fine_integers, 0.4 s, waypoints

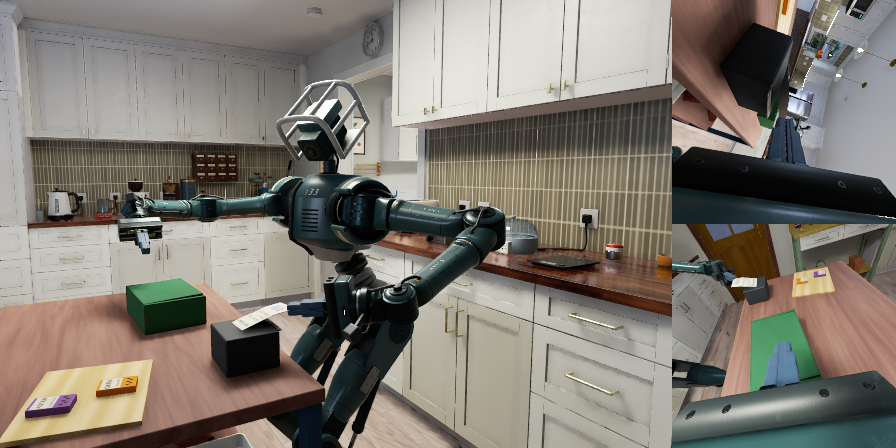R 548 -80 167, 0 89 -46, 100 -1 -1, 0. L 348 418 102, 70 -71 -12, 15 -1 99, 0. Base. Camera 717 1205 364, -50 -86 -11, -86 51 0
54790,-7968,16734,-15660,-15391,-9365,0,34805,41792,10213,15502,7283,5110,0,0,0,0

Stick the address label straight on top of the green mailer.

54788,-7969,16752,-15660,-15393,-9367,31,32200,39578,14307,15523,7348,5028,0,-14,23,1
